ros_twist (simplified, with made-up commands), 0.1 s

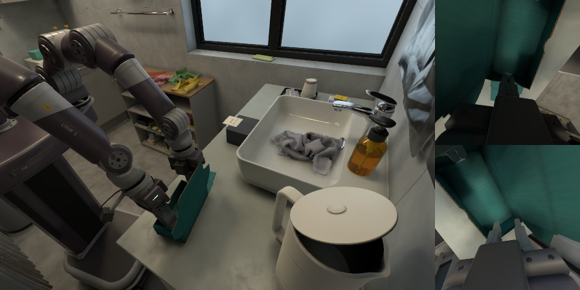R 573 -75 65, 41 -4 -91, 86 -30 41, 31. L 574 76 44, 12 -6 -99, -99 1 -12, 1. Base. Camera 816 -295 559, -28 71 -64, 95 31 -7

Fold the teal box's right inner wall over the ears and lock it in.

right_twist: {linear: {x: 0.000, y: 0.000, z: 0.000}, angular: {x: 0.00, y: 0.00, z: 0.00}}
right_gripper: {position: 0.031}
left_twist: {linear: {x: 0.000, y: 0.000, z: 0.000}, angular: {x: 0.00, y: 0.00, z: 0.00}}
left_gripper: {position: 0.006}
cmd_vel: {linear: {x: 0.000, y: 0.000}, angular: {z: 0.00}}
